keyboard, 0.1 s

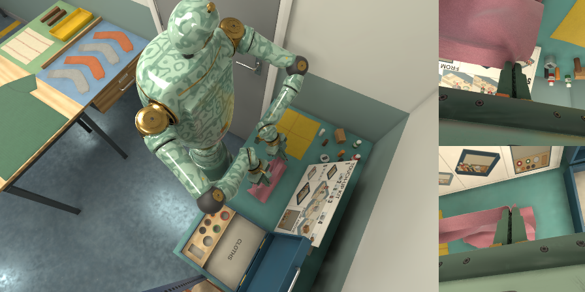R 159 1112 341, 47 83 -30, -54 0 -84, 3. L 249 1111 471, 48 82 -31, 54 0 84, 3. Base. Camera 1288, -5 90 44, 100 6 0

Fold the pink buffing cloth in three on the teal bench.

R> a3 f5 w2 z2 L> a3 f4 w2 z2
